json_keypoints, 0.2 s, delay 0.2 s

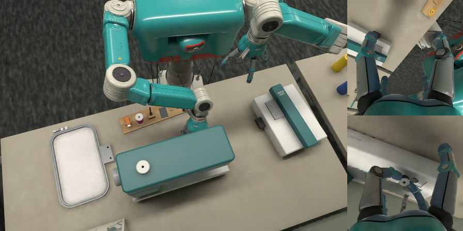R 497 -21 79, 39 -10 -92, 31 95 3, 16, tips 0 -16 111, 81 0 119, 0 13 111, -82 0 119. L 319 154 348, 0 0 -100, 0 -100 0, 126, tips 0 73 123, 73 0 123, 0 -73 123, -73 0 123. Base. Camera 775 -164 1066, -37 7 -93, 12 99 2
{"right": {"points": [450.9, -9.9, 189.4, 491.7, -38.5, 78.8, 503.0, -4.4, 79.9], "thumb": [0.0, -16.2, 111.0], "index": [80.6, 0.0, 119.1], "middle": [0.0, 13.2, 111.3], "ring": [-81.7, 0.0, 119.3]}, "left": {"points": [319.6, 154.2, 468.2, 319.3, 81.1, 348.2, 319.3, 227.2, 348.3], "thumb": [0.0, 72.7, 123.1], "index": [72.8, 0.0, 123.1], "middle": [0.0, -72.8, 123.1], "ring": [-72.8, 0.0, 123.1]}, "base": [0.0, 0.0, 0.000]}

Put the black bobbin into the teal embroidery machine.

{"right": {"points": [454.5, -0.4, 186.7, 497.7, -21.7, 76.3, 504.2, -2.1, 77.0], "thumb": [0.0, -14.1, 109.9], "index": [85.6, 0.0, 117.1], "middle": [0.0, 9.8, 109.2], "ring": [-85.7, 0.0, 116.3]}, "left": {"points": [319.6, 154.0, 468.0, 319.4, 81.0, 348.0, 319.4, 227.1, 348.1]}}
